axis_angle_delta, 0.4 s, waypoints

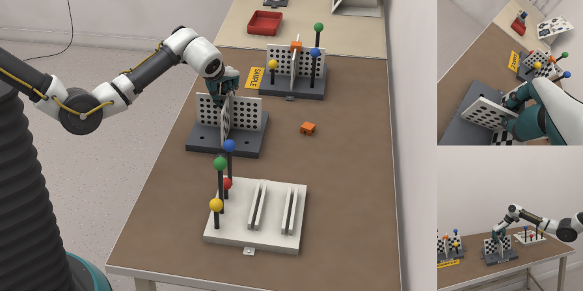R 595 -323 109, 7 1 -100, 86 51 6, 0, tips 14 37 124, 25 51 125, 8 53 125, -9 36 61, -21 40 53. Base. Camera -172 -1318 901, 48 63 -60, 78 -62 -3

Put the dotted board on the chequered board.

position: 0.0 0.0 0.1; gripper: 0.7; thumb: 0.0 -0.5 0.0; index: 0.1 0.5 0.1; middle: 0.1 0.5 0.0; ring: 0.0 0.0 0.0; little: 0.0 0.0 0.0
base: 0.0 0.0 0.0
